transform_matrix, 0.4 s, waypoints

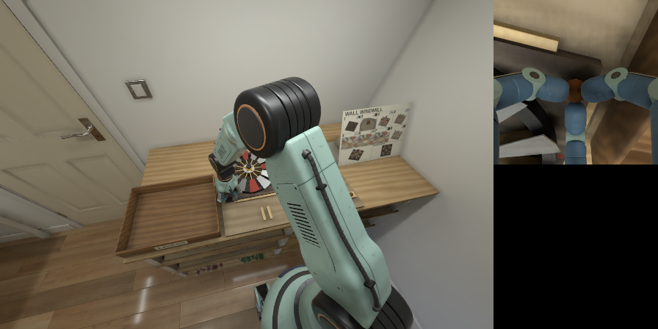R 436 198 882, 0 0 -100, 26 97 0, 12, tips 0 -15 133, 12 7 132, -12 7 132. Base. Head -12 50. Camera 45 194 1561, 63 -13 -77, -21 -98 0
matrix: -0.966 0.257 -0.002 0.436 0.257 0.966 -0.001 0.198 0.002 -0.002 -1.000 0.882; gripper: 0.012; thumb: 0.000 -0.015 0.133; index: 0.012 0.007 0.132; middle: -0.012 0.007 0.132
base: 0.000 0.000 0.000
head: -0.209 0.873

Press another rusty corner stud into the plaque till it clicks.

matrix: -0.966 0.257 -0.002 0.439 0.257 0.966 -0.001 0.198 0.002 -0.002 -1.000 0.881; gripper: 0.000; thumb: 0.000 -0.011 0.130; index: 0.007 0.004 0.128; middle: -0.007 0.004 0.129
